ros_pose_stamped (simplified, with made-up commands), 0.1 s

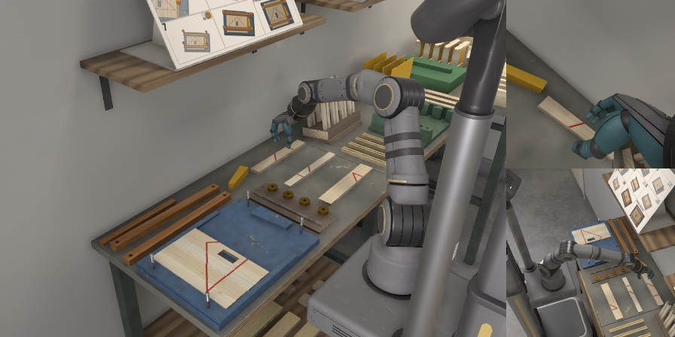R 553 -208 87, -3 0 -100, 99 -16 -3, 40, tips 13 13 104, 17 65 106, 4 66 105. Base. Camera -238 831 807, 56 -64 -53, -76 -66 -1
pose: {position: {x: 0.5527, y: -0.2076, z: 0.0865}, orientation: {x: -0.763, y: -0.646, z: 0.012, w: 0.009}}
gripper: {position: 0.0401}
thumb: {thumb_x: 0.0127, thumb_y: 0.0128, thumb_z: 0.1043}
index: {index_x: 0.0175, index_y: 0.0652, index_z: 0.1057}
middle: {middle_x: 0.0035, middle_y: 0.0656, middle_z: 0.1051}
base: {forward: 0.0000, left: 0.0000, turn_left: 0.000}

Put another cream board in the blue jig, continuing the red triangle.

pose: {position: {x: 0.5875, y: -0.2415, z: 0.0633}, orientation: {x: -0.717, y: -0.697, z: 0.001, w: 0.001}}
gripper: {position: 0.0403}
thumb: {thumb_x: 0.0125, thumb_y: 0.0126, thumb_z: 0.1043}
index: {index_x: 0.0176, index_y: 0.0656, index_z: 0.1059}
middle: {middle_x: 0.0031, middle_y: 0.0659, middle_z: 0.1055}
base: {forward: 0.0001, left: 0.0001, turn_left: 0.000}
